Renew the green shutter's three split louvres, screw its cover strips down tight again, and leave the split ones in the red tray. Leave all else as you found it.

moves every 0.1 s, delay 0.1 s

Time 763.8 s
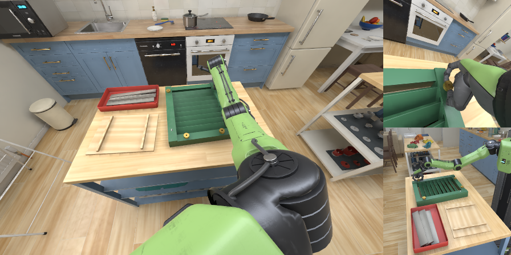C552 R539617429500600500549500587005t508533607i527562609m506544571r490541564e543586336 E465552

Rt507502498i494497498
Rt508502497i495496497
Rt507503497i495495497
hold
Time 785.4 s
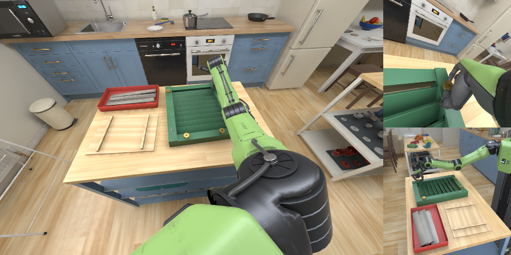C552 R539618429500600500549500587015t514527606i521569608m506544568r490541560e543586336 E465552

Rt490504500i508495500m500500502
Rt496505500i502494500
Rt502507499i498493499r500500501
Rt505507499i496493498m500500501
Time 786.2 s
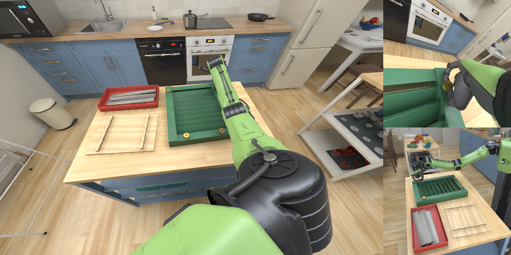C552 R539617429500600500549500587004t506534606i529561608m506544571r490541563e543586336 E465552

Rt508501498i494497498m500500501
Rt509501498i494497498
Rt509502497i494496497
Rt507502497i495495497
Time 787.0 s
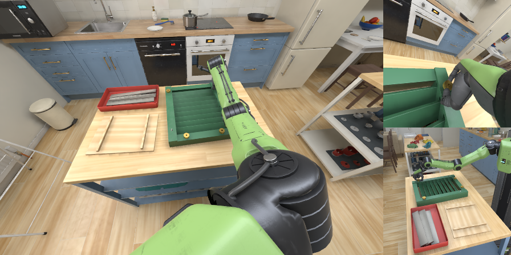C552 R539618429500600500549500587011t518530606i518566608m506544572r490541564e543586336 E465552

Rt497498500i502503500
Rt491500500i507500500
Rt486502500i512497500
Rt487503500i511495500
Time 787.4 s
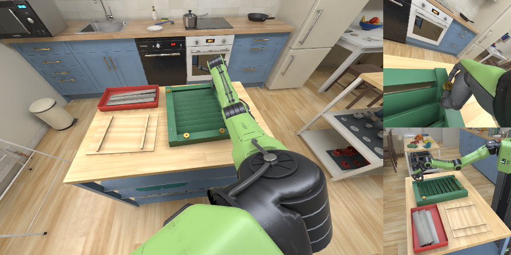C552 R539617429500600500549500587014t513527605i522569608m506544572r490541564e543586336 E465552

Rt493504500i506494500
Rt500506500i500493499
Rt504507499i496493498
Rt506506499i496494498
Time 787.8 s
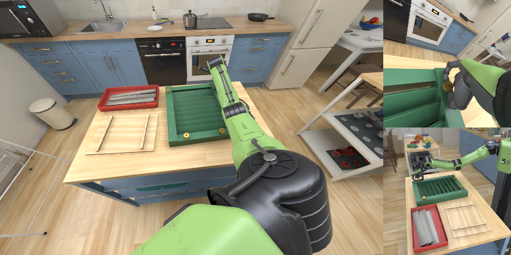C552 R539617429500600500549500587005t505533605i530561607m506544572r490541564e543586336 E465552

hold
Rt505503499i496497498
Rt506502499i495497498
Rt507502498i494497498
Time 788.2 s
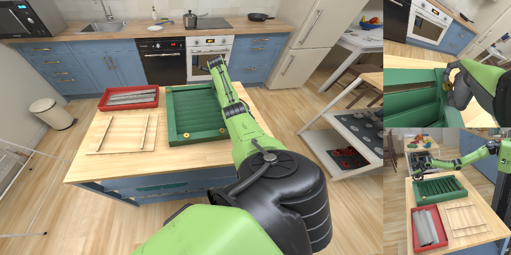C552 R539617429500600500549500587005t507534606i528562608m506544572r490541564e543586336 E465552

Rt508501498i494497498
Rt509502497i494496497
Rt508502497i494495497
Rt507503497
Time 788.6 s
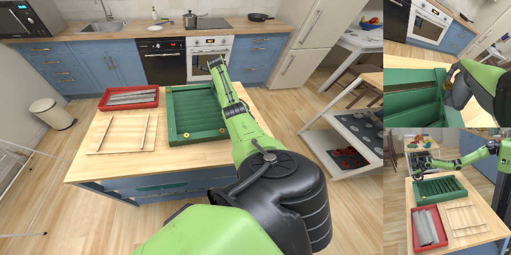C552 R539617429500600500549500587008t514532606i521566609m506544572r490541564e543586336 E465552

Rt504498499i498499499
Rt503497499i500501499
Rt502496499i500504499
Rt499497500i501503500
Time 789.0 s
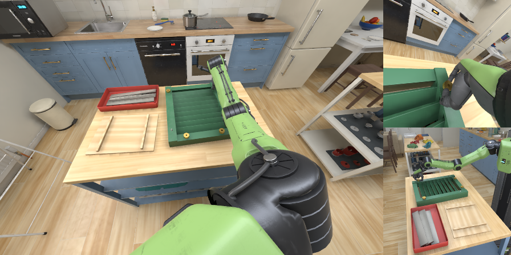C552 R539618429500600500549500587012t519529606i517567608m506544572r490541564e543586336 E465552

Rt493499500i505502500
Rt488501500i511498500
Rt486503500i513495500
Rt490504500i508494500
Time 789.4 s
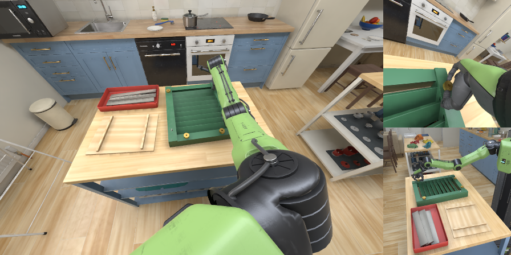C552 R539618429500600500549500587014t510527605i526568608m506544572r490541564e543586336 E465552

Rt497505500i502494500
Rt503507499i497493499
Rt505508499i496493498
Rt505505499i496495498
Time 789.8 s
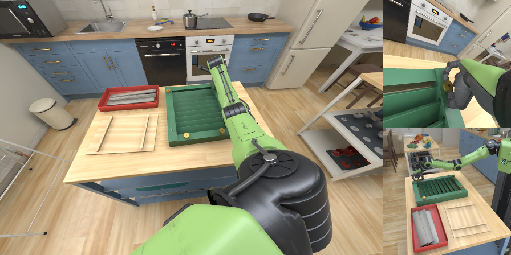C552 R539618429500600500549500587004t506533605i530560607m506544572r490541564e543586336 E465552

Rt505503499i496497498
Rt505502499i495497498
Rt507502498i495497498
Rt508502498i494497498
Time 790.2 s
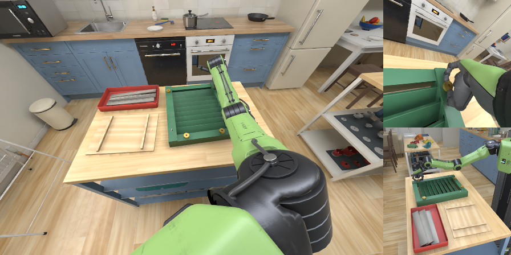C552 R539617429500600500549500587005t508534606i527563608m506544572r490541564e543586336 E465552

Rt509502497i494496497
Rt508502497i494495497
Rt507502497i496494497
hold
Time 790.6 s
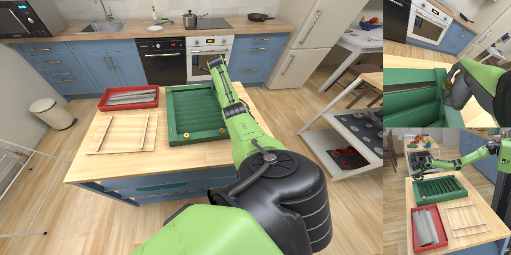C552 R539617429500600500549500587009t515531606i519566609m506544572r490541564e543586336 E465552

Rt503498499i499500499
Rt502497499i499503499
Rt501496500i499504500
Rt496498500i503502500
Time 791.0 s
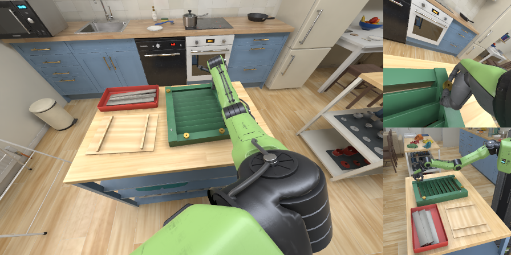C552 R539618429500600500549500587013t519528605i517567608m506544572r490541564e543586336 E465552

Rt490500500i509499500
Rt486502500i513496500
Rt488503500i511495500
Rt495505500i505495500
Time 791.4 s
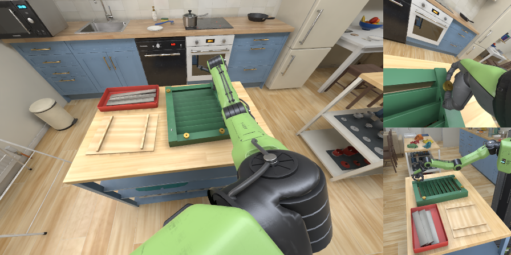C552 R539618429500600500549500587013t507528606i528566608m506544572r490541564e543586336 E465552

Rt501507499i499494499
Rt505508499i496493498
Rt505505499i495494498
hold
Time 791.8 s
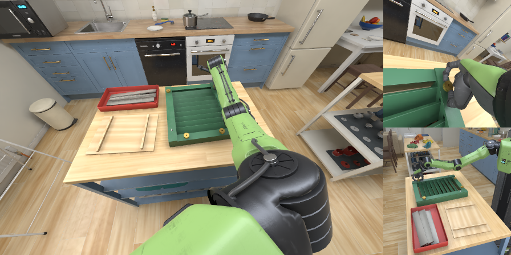C552 R539617429500600500549500587004t506534606i529560607m506544572r490541564e543586336 E465552

Rt505503499i496497498
Rt506502498i495497498
Rt508502498i495497498
Rt509501498i494496498
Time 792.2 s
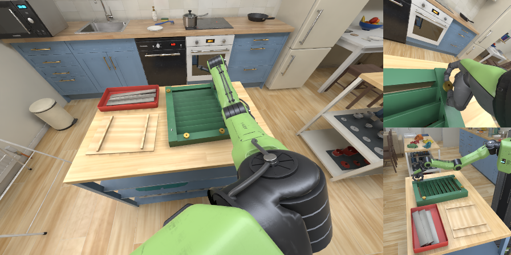C552 R539617429500600500549500587006t508533606i526563608m506544572r490541564e543586336 E465552

Rt508502497i494495497
Rt508502497i495495497
Rt506503497
Rt504498499i498499499
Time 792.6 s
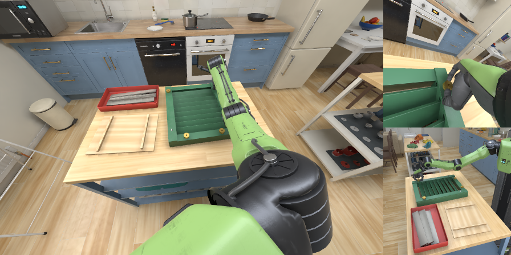C552 R539617429500600500549500587009t516531606i519566608m506544572r490541564e543586336 E465552

Rt503497499i499502499
Rt502496499i499504499
Rt498497500i501503500
Rt492499500i507501500
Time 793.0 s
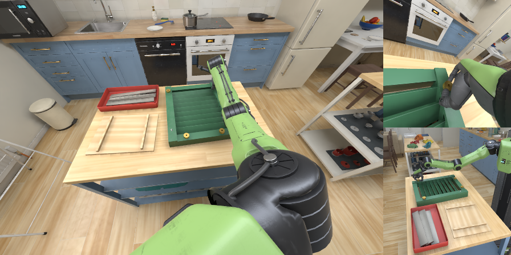C552 R539618429500600500549500587015t519527605i517568607m506544572r490541564e543586336 E465552

Rt487502500i512497500
Rt486504500i512495500
Rt492504500i507494500
Rt499506500i501494500
